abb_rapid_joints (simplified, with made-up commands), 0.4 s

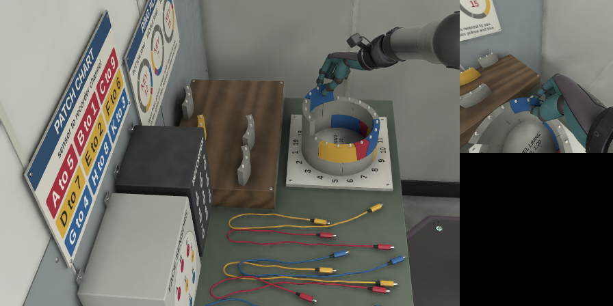R joints -46 59 -69 134 -36 -43 130, 495 -94 86, 51 30 -81, 48 -88 -2, 3, tips 15 34 124, 16 59 125, 7 45 62, -10 43 56, -22 42 51. Torso joints 705. Base. Camera 522 1101 1064, 13 -69 -71, -99 -12 -7
MoveAbsJ [-46.3,58.7,-68.8,134.2,-36.1,-43.0,130.1], v10, fine, tool0;
g_MoveTo 3.3;
Set_thumb [14.8,33.6,124.5];
Set_index [15.7,59.0,125.1];
Set_middle [6.6,44.8,62.3];
Set_ring [-10.0,43.0,55.6];
Set_little [-22.0,42.0,51.1];
Set_torso [705.0];
Set_base [0.0,0.0,0.0];

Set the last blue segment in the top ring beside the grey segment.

MoveAbsJ [-46.0,61.0,-67.5,134.0,-33.9,-44.1,130.1], v30, fine, tool0;
g_MoveTo 0.0;
Set_thumb [18.3,51.7,118.4];
Set_index [18.4,42.5,118.6];
Set_ring [-10.1,43.2,55.2];
Set_little [-21.6,42.0,51.2];
Set_torso [703.9];
Set_base [0.1,0.1,0.0];
